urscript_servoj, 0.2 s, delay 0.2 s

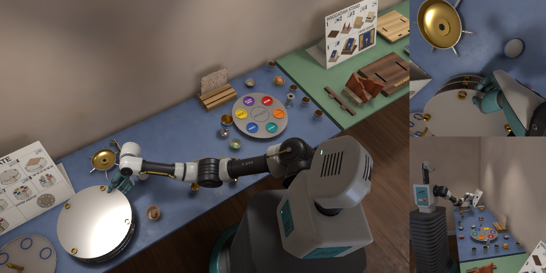R joints 51 7 54 24 -83 134, 699 -237 97, 68 60 -43, -31 -29 -90, 0, tips 15 41 123, 22 55 125, 3 55 126, -13 56 122, -27 62 109. Torso joints 342. Base. Camera 352 236 1268, -4 -52 -85, -100 5 2
servoj([0.8901, 0.1300, 0.9436, 0.4228, -1.4485, 2.3473])
rq_move(255)
set_thumb([0.015, 0.041, 0.123])
set_index([0.022, 0.055, 0.125])
set_middle([0.003, 0.055, 0.126])
set_ring([-0.013, 0.056, 0.122])
set_little([-0.027, 0.062, 0.109])
set_torso([0.342])
set_base([0.000, 0.000, 0.0000])

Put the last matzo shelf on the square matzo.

servoj([0.9000, 0.1300, 0.9268, 0.4233, -1.4497, 2.3483])
rq_move(193)
set_thumb([0.015, 0.027, 0.124])
set_index([0.022, 0.067, 0.125])
set_middle([0.004, 0.066, 0.126])
set_ring([-0.013, 0.066, 0.121])
set_little([-0.027, 0.070, 0.109])
set_base([0.000, 0.000, 0.0005])
